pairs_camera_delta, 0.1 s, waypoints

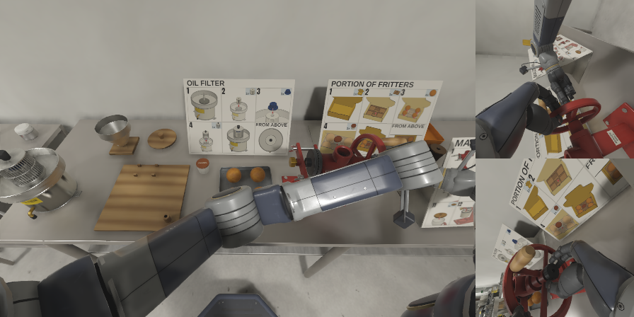R 428 14 622, -99 -5 14, 15 -30 94, 33, tips 12 21 124, 25 70 126, 5 68 126, -10 40 60, -22 40 54. L 391 18 534, 1 -5 100, -100 -1 1, 12, tips 15 -33 124, 22 -60 125, 7 -60 125, -10 -43 56, -22 -42 51. Base. Head 0 50. Camera 1477, 0 -64 -77

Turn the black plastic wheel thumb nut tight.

R: position x=-1 y=+0 z=+1 rotation rx=+25.5 ry=+0.5 rz=+0.3 grip=-21 thumb thumb_x=+4 thumb_y=+22 thumb_z=-5 index index_x=-3 index_y=-13 index_z=-3 middle middle_x=+1 middle_y=-11 middle_z=-4 ring ring_x=+0 ring_y=+0 ring_z=+3 little little_x=+1 little_y=-1 little_z=+3 | L: position x=+0 y=+0 z=-2 rotation rx=+0.3 ry=-0.1 rz=+0.2 grip=-11 thumb thumb_x=+4 thumb_y=-28 thumb_z=-12 index index_x=-2 index_y=+16 index_z=-7 middle middle_x=-2 middle_y=+13 middle_z=-7 ring ring_x=+0 ring_y=+0 ring_z=+0 little little_x=+1 little_y=+1 little_z=+1 | base forward=+0 left=+0 turn_left=+0.0 | head pan=+0.2 tilt=+0.0
